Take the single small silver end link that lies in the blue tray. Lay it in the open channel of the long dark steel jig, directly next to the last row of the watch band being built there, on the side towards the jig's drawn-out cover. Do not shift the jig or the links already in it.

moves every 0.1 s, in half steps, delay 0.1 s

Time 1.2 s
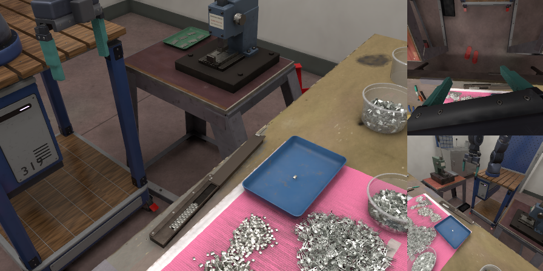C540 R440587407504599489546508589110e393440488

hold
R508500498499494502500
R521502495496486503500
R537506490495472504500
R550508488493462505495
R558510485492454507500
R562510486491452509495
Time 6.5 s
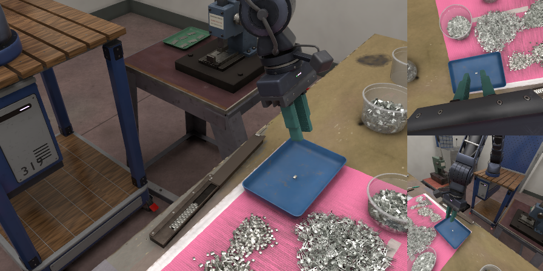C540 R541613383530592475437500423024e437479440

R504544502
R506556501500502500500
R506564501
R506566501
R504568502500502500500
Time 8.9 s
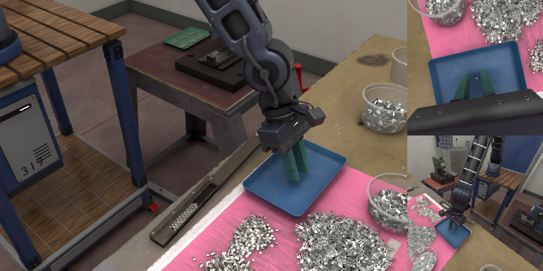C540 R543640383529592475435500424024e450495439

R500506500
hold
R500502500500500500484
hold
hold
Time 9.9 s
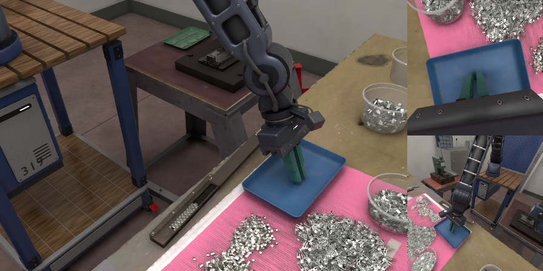C540 R543641383529592475435500424009e450495439

R475446496
R454432489500496500500
R430434483
R412446478500496500500
R398468475502496501500
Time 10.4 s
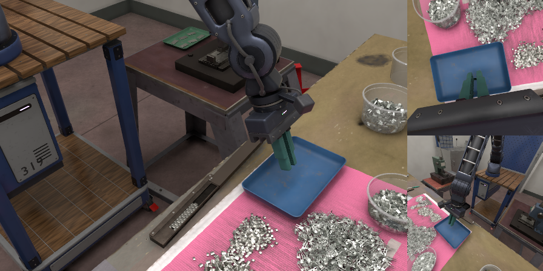C540 R533630381530592475436500423009e440484437

R392482474502496501500
R390494473502496501500
R390502473502496501500
R390510473502496501500
R393520475501496503500
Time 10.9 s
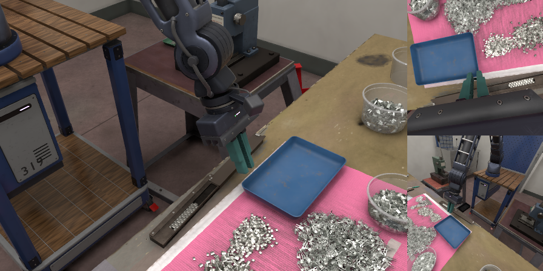C540 R511628375530593477438500421009e427475430

R409528479499494502500
R429534485
R454534489502496501500
R472528494502496501500
R484520496
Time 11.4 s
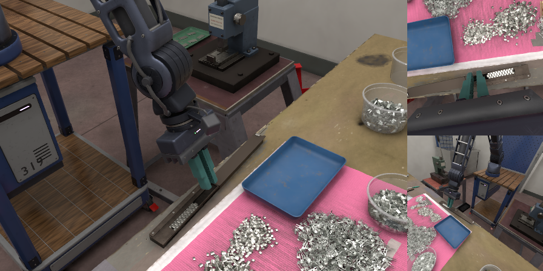C540 R497634372530593478441500419009e422475423

R494512499500496500500
hold
R498502499
hold
hold
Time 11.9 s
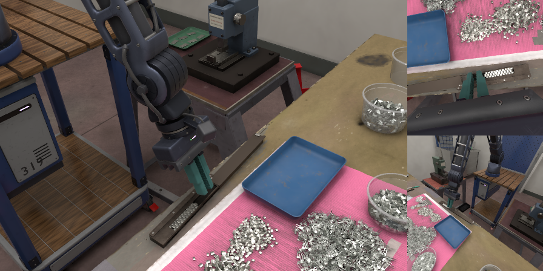C540 R496636372530593479442500418009e421476421

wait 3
R501508503
R500514504500502500500
R500522504
R498524504
R499522502500502500500
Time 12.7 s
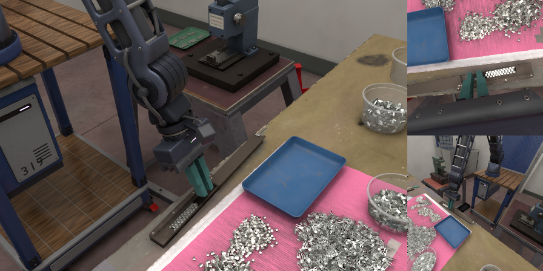C540 R496638372530593478442500419009e423477421

R499518502
R500510500
R500506500500500500511
hold
hold
